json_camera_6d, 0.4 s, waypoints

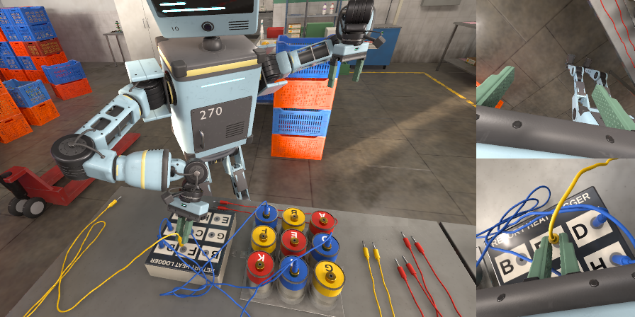R -168 238 696, -21 97 8, -90 -23 37, 12. L 375 -277 826, 4 82 58, -89 29 -35, 110. Base. Camera 710, -4 -81 -58
{"right": {"position": [-0.168, 0.238, 0.696], "rotation": [-0.379, -0.003, -0.926, -0.901, -0.226, 0.369], "gripper": 0.012}, "left": {"position": [0.375, -0.277, 0.826], "rotation": [0.454, 0.497, -0.739, -0.890, 0.292, -0.350], "gripper": 0.110}, "base": [0.000, 0.000, 0.000]}

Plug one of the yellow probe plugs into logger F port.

{"right": {"position": [-0.168, 0.241, 0.698], "rotation": [-0.378, -0.002, -0.926, -0.902, -0.226, 0.369], "gripper": 0.000}, "left": {"position": [0.375, -0.277, 0.826], "rotation": [0.454, 0.497, -0.739, -0.890, 0.292, -0.350], "gripper": 0.110}, "base": [0.000, 0.000, 0.000]}
